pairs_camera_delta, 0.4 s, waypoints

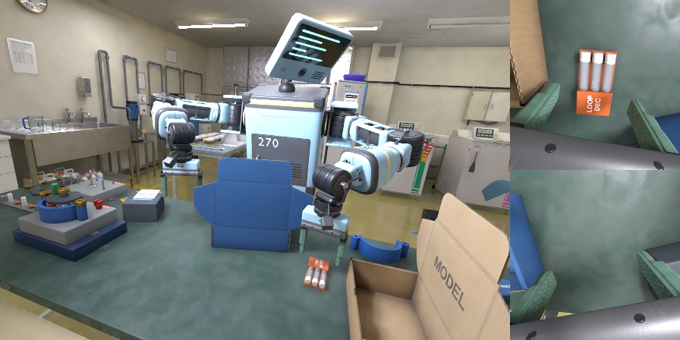R -249 83 833, -7 96 27, -99 -4 -10, 102. L 174 224 651, -6 96 27, -87 -18 46, 86. Base. Camera 449, 6 -96 -27

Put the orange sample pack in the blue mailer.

R: position x=+0 y=+0 z=+0 | L: position x=-1 y=+6 z=+2 rotation rx=-0.1 ry=+0.0 rz=+0.1 | base forward=+0 left=+0 turn_left=+0.0
